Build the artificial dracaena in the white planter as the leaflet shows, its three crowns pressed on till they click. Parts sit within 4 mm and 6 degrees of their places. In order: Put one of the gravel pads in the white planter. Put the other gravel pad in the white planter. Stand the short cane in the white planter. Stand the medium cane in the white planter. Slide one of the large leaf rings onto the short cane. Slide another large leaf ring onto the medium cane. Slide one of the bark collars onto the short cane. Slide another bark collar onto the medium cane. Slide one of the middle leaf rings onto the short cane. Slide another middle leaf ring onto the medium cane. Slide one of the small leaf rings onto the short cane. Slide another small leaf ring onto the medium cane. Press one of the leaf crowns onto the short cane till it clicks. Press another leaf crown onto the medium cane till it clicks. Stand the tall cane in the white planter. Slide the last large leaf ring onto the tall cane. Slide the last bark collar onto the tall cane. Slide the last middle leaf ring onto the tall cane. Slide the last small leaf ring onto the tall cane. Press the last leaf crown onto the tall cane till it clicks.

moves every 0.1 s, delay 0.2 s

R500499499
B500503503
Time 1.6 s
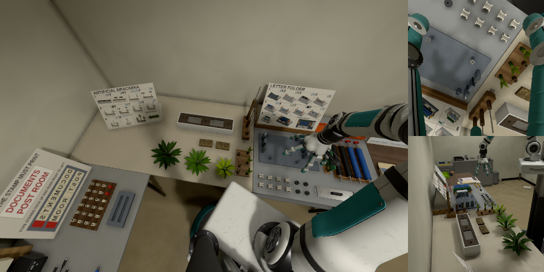C560 R623674326500600500417500556158t500410647i585472647m553573647r447573647l415472647e582537269 E534561

B499511511
B498522522
R497499500 B496533532
B495542541
B494549548
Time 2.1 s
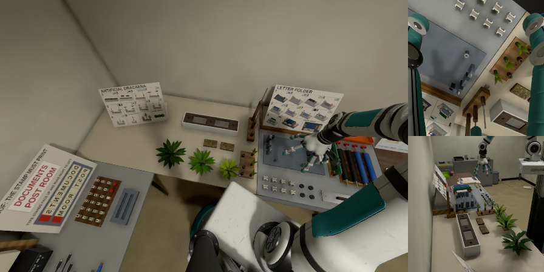C560 R622674326500600500417500556158t500410647i585472647m553573647r447573647l415472647e583537268 E534561

B493553554
B492556557
B491557558
B492556556
B493552552
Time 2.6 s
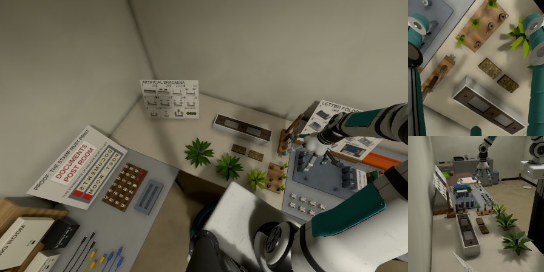C560 R622674326500600500417500556158t500410647i585472647m553573647r447573647l415472647e586537266 E534561

B494546546
B495538539
B497529529
B498518519
B499508508
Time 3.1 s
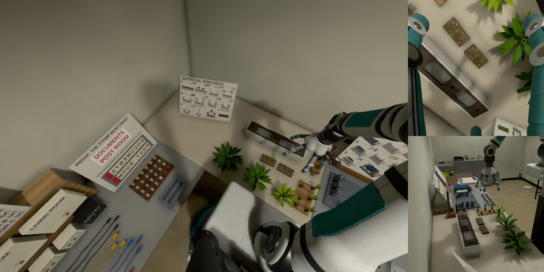C561 R623674325500600500417500556158t500410647i585472647m553573647r447573647l415472647e585537267 E535561

hold
hold
hold
hold
R499499499 E498500
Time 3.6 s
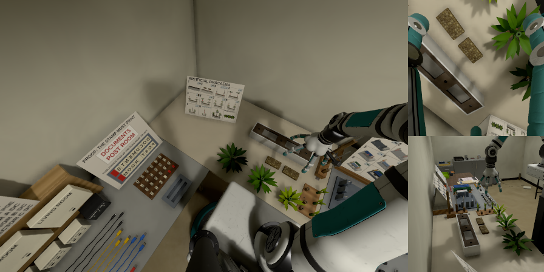C560 R623674326500600500418500557158t500410647i585472647m553573647r447573647l415472647e582537269 E534561

E481498
E452495
E419491
E396489
E392488
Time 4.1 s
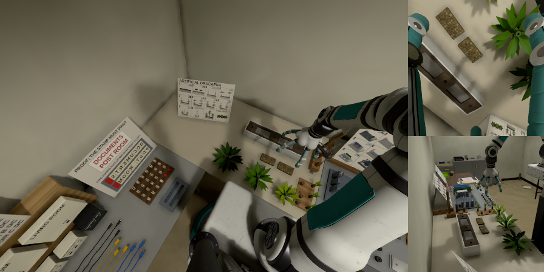C560 R612674338500600500412500547158t500410647i585472647m553573647r447573647l415472647e578537277 E528560

E409490
E442494
hold
hold
hold
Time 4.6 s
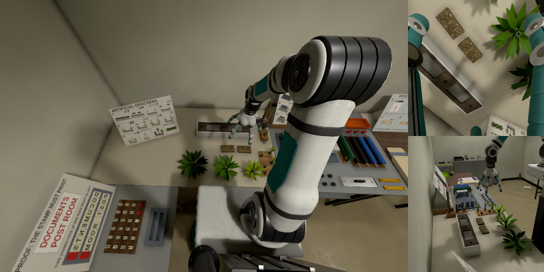C557 R554675376500600500400500502158t500410647i585472647m553573647r447573647l415472647e551538306 E501557

hold
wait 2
R499511502500507500500t500502500i498501500m499499500r501499500l502501500
R497523505500514500500t500505500i495502500m497496500r503496500l505502500
R496529507500517500500t500508500i492503500m495493500r505493500l508502500
R496529507500518500500t500510500i491503500m494492500r506492500l509503500
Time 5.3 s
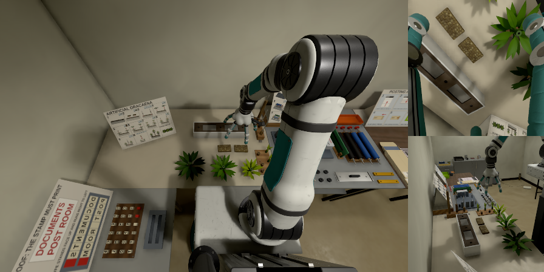C557 R550678378500600500400500507158t500412647i584473647m552572647r448572647l416473647e549541312 E500557

R496527506501518500500t500510500i491503500m494492500r506492500l509503500
R496526505501518500500t500507500i491503500m494492500r506492500l509503500
R496525505501519500500t500505500i496501500m498497500r502497500l504501500
R496525506501519500500t500505500i496501500m498497500r502497500l504501500
R497524505500518500500t500505500i496501500m498497500r502497500l504501500
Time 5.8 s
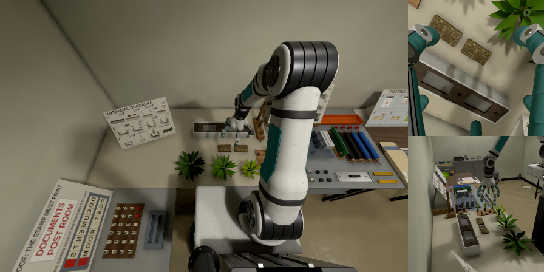C557 R548694382500600500408500539131t500426647i570477647m543559647r457559647l430477647e548549323 E500557

R497523505500518501500t500500499
R497523505501519501500t500501500
R497523506501519500500i496501500m498497500r502497500l504501500
R497524505500518500500t500508501i487504500m492489500r508489500l513504500
R496524505500518500500t500501500i501500500m500500499r500500499l500500499
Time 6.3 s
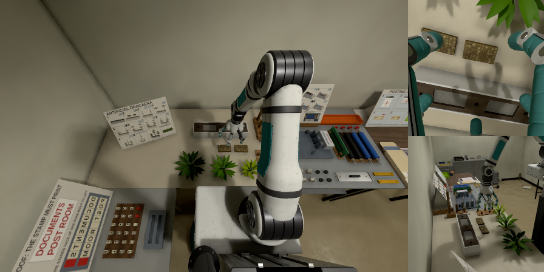C557 R546706385500600500425500566124t500429647i566478647m541557647r459557647l434478647e547557331 E500557

R496524505501518500500i504499500m502503500r498503500l496499500
R497524504501518500500
R498524505501519500500
R497525505500519500500
R497526505500518500500
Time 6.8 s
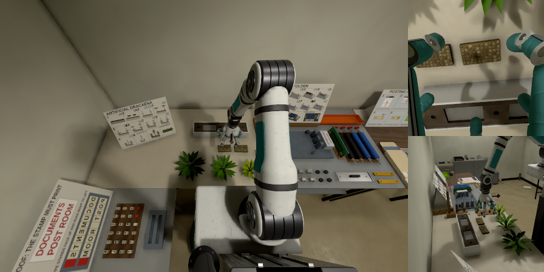C557 R543720388500600500452500588121t500431647i565479647m540555647r460555647l435479647e546567339 E500557

R497527504501518501500
R497529504501518501500
R498530504500518500500
R499528503500513500500
R500524500501508500500
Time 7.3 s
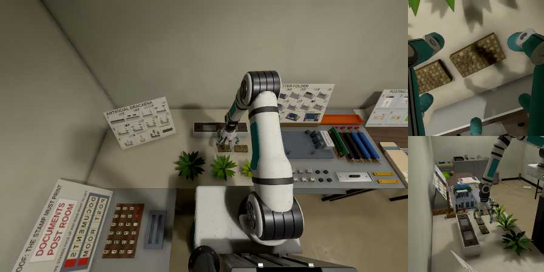C557 R541735391500600500485500599122t500431647i565479647m540556647r460556647l435479647e544581346 E500557

R500514499
hold
hold
hold
hold
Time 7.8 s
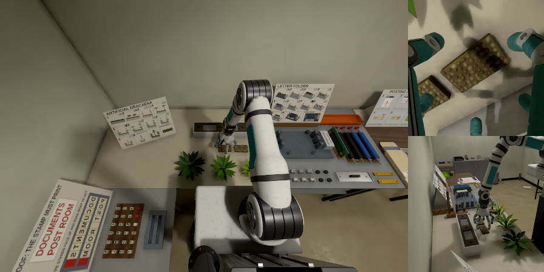C557 R541745392500600500499500600122t500431647i565479647m540556647r460556647l435479647e544590349 E500557

hold
R502498499
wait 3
R500508498500499500500
R500516498500497500500
R500518498
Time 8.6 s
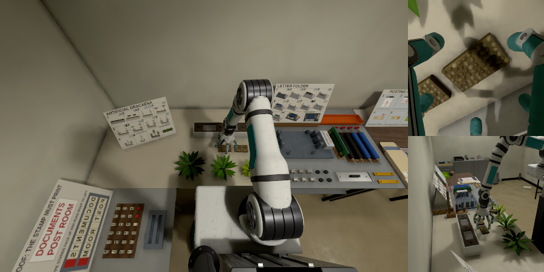C557 R541745392500600500499500600122t500431647i565479647m540556647r460556647l435479647e544589349 E500557

R501514499
R501512499
R501511499t500504500i499500500m500499500r500499500l501500500
R501510499t500507500i496501500m498497500r502497500l504501500
R501507499t500510500i493502500m496494500r504494500l507503500
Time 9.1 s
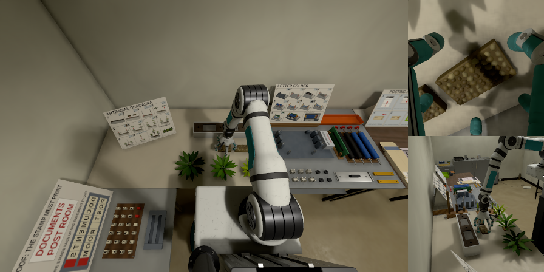C557 R541753392500600500496500600122t500431647i565479647m540556647r460556647l435479647e544597351 E500557

R501503499t500509500i490503500m494492500r506492500l509503500
Rt500506500i489504500m493491500r507491500l510504500
Rt500504500i496501500m494492500r506492500l504501500
Rt500504500i501500500m494492500r506492500l499500500
Rt500506500m494492500r506492500
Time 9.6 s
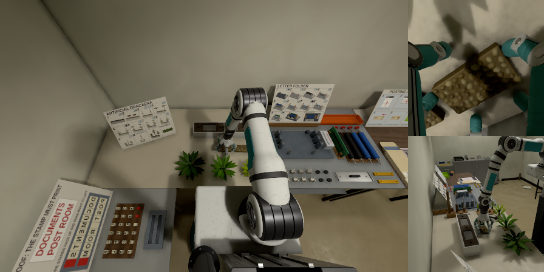C557 R541757392500600500496500600101t500443647i557482647m535548647r465548647l443482647e544600352 E500557

Rt500508500m494491500r506491500
Rt500510500m494491500r506491500
Rt500510500m493491500r507491500
Rt500511500m496495500r504495500
Rr501499500
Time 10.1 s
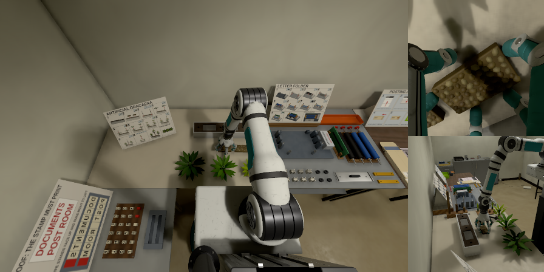C557 R541756392500600500496500600074t500453647i558481647m526535647r474535647l442482647e544600352 E500557

Rt500506500m500500499
Rt500503499i495501500m496494498r504494498l505501500
Rt500508497i487504499m491488495r509487495l513504499
Rt500513495i480506497m488482492r513482492l520506497
Rt500514495
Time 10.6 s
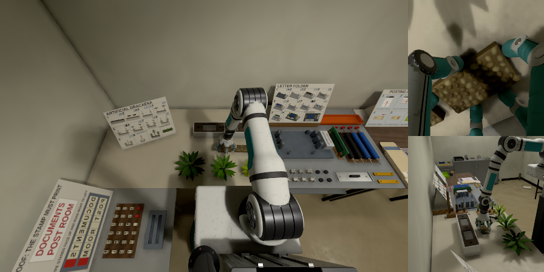C557 R541756392500600500496500600059t500462647i557482647m522531647r478531647l443482647e544600352 E500557

Ri481506497r509484493
hold
Rm492485493r507484493
Rt500514494
hold
R500494499t500514495m493484494r507484494
R500483499
R500471501
R498462503
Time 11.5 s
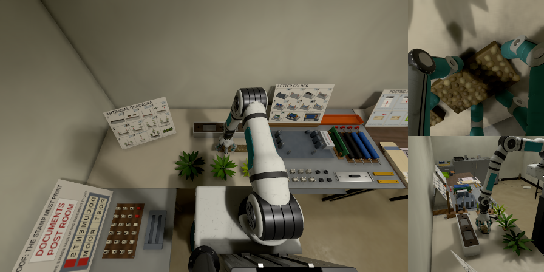C557 R541756391500600500496500600055t500462646i555482647m519529646r481529646l445482647e544599351 E500557

R493459510499501500500m494484494r506484494l518507497
R486460519
R480465527
R476470532500501500500
R474476535i482507497m494484494r505483494
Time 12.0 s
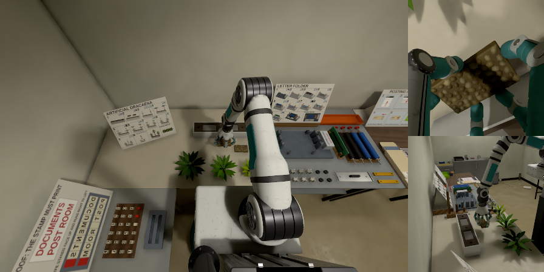C557 R537737396500600500497500600055t500462647i555482647m520528646r481529646l445482647e542585348 E500557

R473482537500501501500
R472488538500501501500
R471492539500501500500
R473498535
R479505528m495483494r504483494l518506497
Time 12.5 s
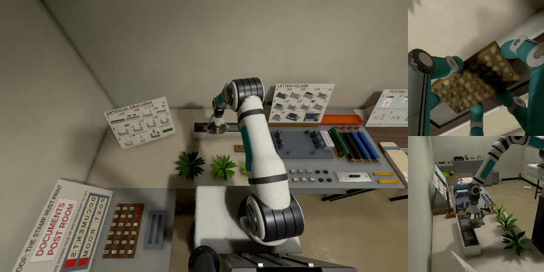C557 R523726416500600499499501600055t500462647i555482647m520529646r481529646l445482647e535588348 E500557

R487511518
R494515508501501501500
R499513501
R501506499
Ri482506497m496483494r504483494l518507497
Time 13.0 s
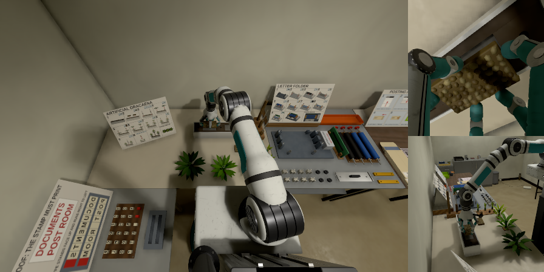C557 R513731428500600499500501600055t500462647i555482647m520528646r480528646l445482647e530606350 E500557

hold
hold
R501503500501499500500
R501508500m497483495r503482494
R500511499
R500510499
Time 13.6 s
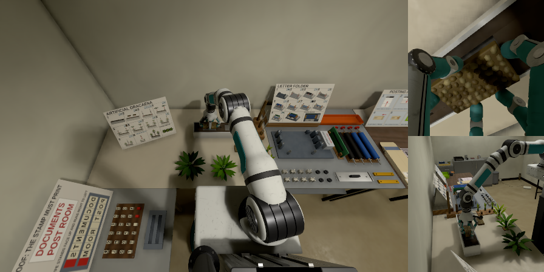C557 R513733429500600500500500600055t500462647i555482647m520528646r480528646l445482647e530606351 E500557

R501508499
R501506499t500511496i486505498m498487496r502487496l514506498
Rt500504499i495502500m499495499r501495499l505502500
Rt500499500i501500500m500501500r499500500l499500500
hold
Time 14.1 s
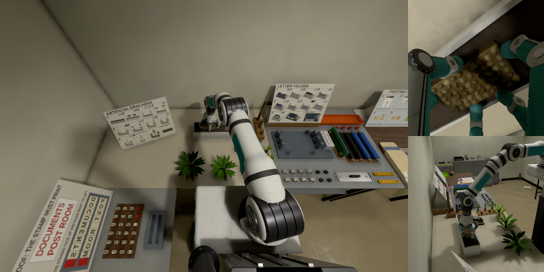C557 R513739429500600500500500600056t500462647i555482647m520528646r480528646l445482647e530612351 E500557

Rm501500500r499500500
Rt500499500i501500500m501500500r499501500l499500500
Rt500497500i503499500m503502500r498502500l498499500
Rt500493500i505498500m505506500r495506500l495498500
Rt500492500i504499500m507508500r494508500l496499500
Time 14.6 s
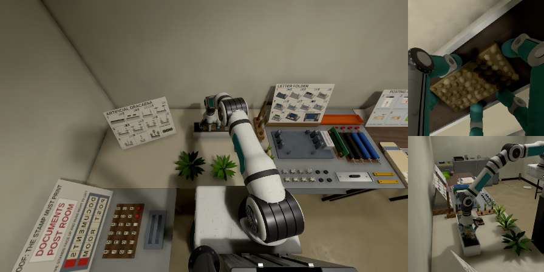C557 R513739429500600500500500600060t500459647i557481647m520530647r479530647l442481647e530612351 E500557

Ri501500500m506508500r494508500l498500500
Rt500496500i501500500m505506500r495506500l499500500
R501498498t500493500i503499500m505507500r494507500l496499500
R501497499t500492500m505507500r495507500l497499500
Rt500492500i505498500m507510500r493510500l495498500
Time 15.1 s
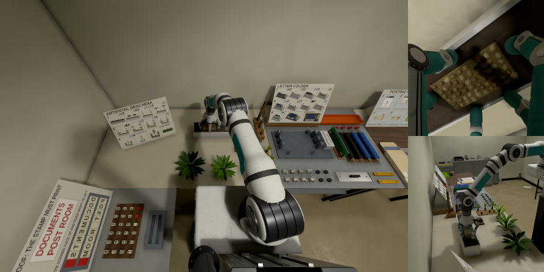C557 R513739429500600500500500600078t500452647i561480647m527538647r473538647l439480647e530612351 E500557

Rt500493500i507497500r495508500l493498500
Rt500492500i510497500m505507500r495507500l490497500
Rt500494500i507498500l493498500
Ri503499500l497499500
Ri499500500l501500500
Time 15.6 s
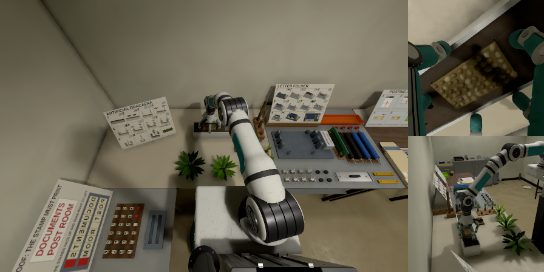C557 R513738429500600500500500600105t500440647i570477647m535549647r464549647l430477647e530611351 E500557

hold
Ri498501500l503501500
Ri497501500
Rl503501500
Ri497501500l503501500
R501495498t500495500i502499500m503505500r497505500l498499500
R501486498i502500500l498499500
R505479497t500496500i501500500m503504500r497504500l499500500
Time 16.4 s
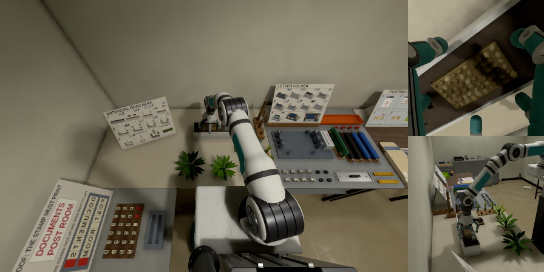C557 R513738429500600500500500600111t500436647i569477647m537551647r463551647l431478647e530611351 E500557

R513479492i499500500l501500500
R523484485i498501500l502501500
R534489478i497501500l503501500
R542494473i497501500
R546498470i497501500l503501500
